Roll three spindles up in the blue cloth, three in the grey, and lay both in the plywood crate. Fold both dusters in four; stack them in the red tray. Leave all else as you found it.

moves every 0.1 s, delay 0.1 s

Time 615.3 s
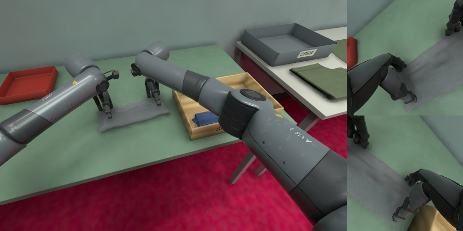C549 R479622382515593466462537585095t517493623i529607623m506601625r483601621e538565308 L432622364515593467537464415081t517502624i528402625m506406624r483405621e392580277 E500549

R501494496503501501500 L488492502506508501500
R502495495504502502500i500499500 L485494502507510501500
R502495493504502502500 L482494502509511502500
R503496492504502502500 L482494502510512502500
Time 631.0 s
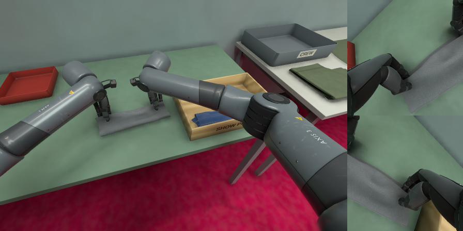C549 R480625375510595471470530591014t517530624i525563625m506557625r487556621e553568309 L431625359510594468529466410008t517470624i524449625m506443625r487444621e390584272 E500549

Rt500505500i499495500m500493499r501494499 Lt500493499m500506499r500505500
Rt500506500i499494500m500493499r500495499 Lt500492499m500506499r500505500
Rt500507500i499494500 L500500500t500495498m500501499
Rt500508499i499494500 Lt501490497i500505498m500502498
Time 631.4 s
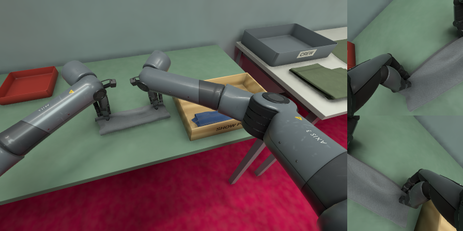C549 R480625376510595471470530591004t517533624i524557625m506551626r487549621e553568309 L431625360510594468528466410000t517466625i524450625m506449625r487450621e391584272 E500549

Rt500503499i499493499m500497499 Lt501486496i499508497m500503498
Rt500507498i500497499m500496498 Lt501485496i499509497m500504499
Rt501511497i500496498m500495498
Rt501516495i500495497m500494497 Lm500504498
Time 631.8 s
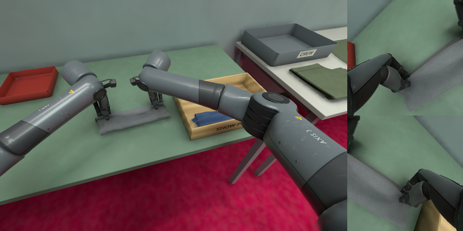C549 R480625376510595471470530591000t517534625i524551625m506550626r487548621e553568309 L431625360510594468529466410000t516465624i524450625m506448625r487452621e391584272 E500549

Rt501518495i500494497 Lm500504498
hold
hold
hold
